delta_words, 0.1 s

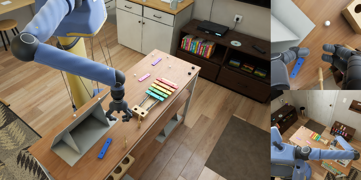R -94 1048 808, -1 100 0, 100 1 7, 32, tips 0 -28 159, 15 26 160, -15 26 160. Base. Camera 1131, 0 70 72, 100 -1 0

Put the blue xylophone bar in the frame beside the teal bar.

R left 25 down 1 near 45 cw 6 open 1t500500500i500500500m500500500 B500500500
